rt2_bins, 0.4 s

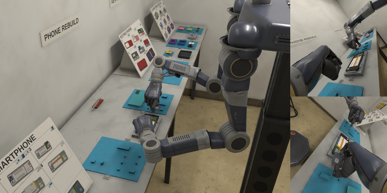R 417 -120 44, 0 3 -100, 0 100 3, 24, tips 16 20 107, 16 73 108, 6 44 69, -10 40 61, -22 39 56. L 410 109 92, 35 -65 -68, -32 59 -74, 0, tips 21 -44 80, 17 -48 124, 6 -43 74, -10 -40 66, -22 -39 60. Base. Camera 120 1131 849, 24 -84 -49, -96 -28 2

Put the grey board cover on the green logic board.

0 128 163 119 128 128 128 201 128 128 128 128 128 128 128 128 128 128 128 128 128 128 128 128 128 128 128 128 128 255 128 128 128 128 128 128 128 128 128 128 128 128 128 128 128 128 128 128
